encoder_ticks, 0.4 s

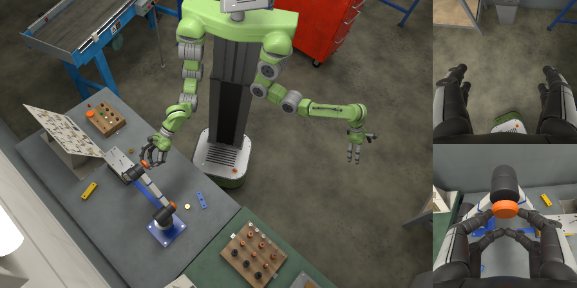R joints -6 -4 58 84 119 113 -100, 628 -244 337, 69 -34 -64, -50 -86 -8, 39, tips 18 -26 147, 18 29 147, -18 6 141, -18 -8 141. L joints 70 -8 82 48 36 -111 120, 269 719 261, 17 47 -87, 91 -42 -5, 126, tips 18 74 147, 18 -74 147, -18 -74 147, -18 74 147. Torso joints 747. Base. Camera 1137 137 1505, -50 -9 -86, -23 97 4
1984,1999,2713,3003,3404,3331,912,39,18,-26,147,18,29,147,-18,6,141,-18,-8,141,2846,1956,2975,2590,2457,786,3419,126,18,74,147,18,-74,147,-18,-74,147,-18,74,147,747,0,0,2048

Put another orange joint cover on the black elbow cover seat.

1991,2012,2703,2994,3418,3315,919,24,18,-10,142,18,5,140,-18,5,141,-18,-6,140,2846,1956,2975,2590,2457,786,3419,126,18,74,147,18,-74,147,-18,-74,147,-18,74,147,747,0,0,2048
